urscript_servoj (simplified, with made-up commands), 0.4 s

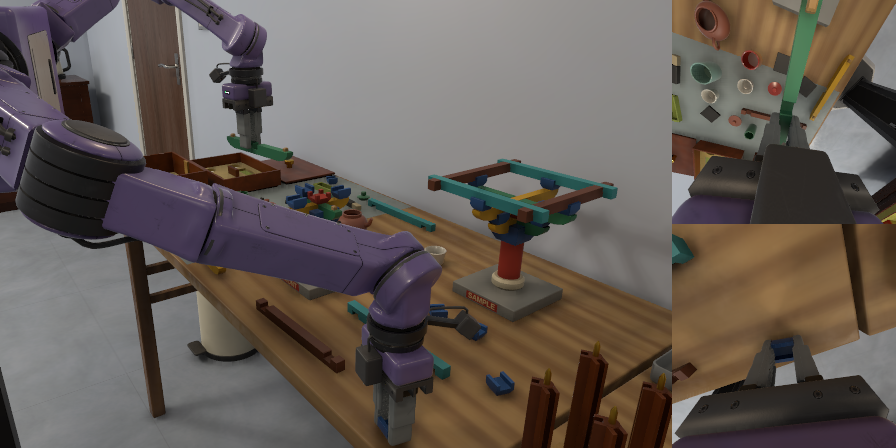R joints 65 63 92 65 -69 -79 -159, 520 -512 816, 0 0 -100, 6 -100 0, 27. L joints 131 34 44 107 -40 -76 9, 481 161 1030, 0 0 -100, -91 -41 0, 15. Torso joints 808. Base. Camera 272 -1027 1304, 30 88 -36, 95 -32 0
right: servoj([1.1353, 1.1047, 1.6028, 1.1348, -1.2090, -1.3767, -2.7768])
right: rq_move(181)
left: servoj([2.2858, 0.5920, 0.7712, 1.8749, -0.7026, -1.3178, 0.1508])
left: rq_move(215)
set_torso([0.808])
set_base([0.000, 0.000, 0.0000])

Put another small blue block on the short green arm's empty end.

right: servoj([1.1261, 1.1264, 1.6539, 1.1677, -1.2154, -1.4248, -2.7492])
right: rq_move(206)
left: servoj([2.2862, 0.5927, 0.7710, 1.8760, -0.7033, -1.3171, 0.1511])
left: rq_move(233)
set_base([0.000, 0.000, -0.0002])
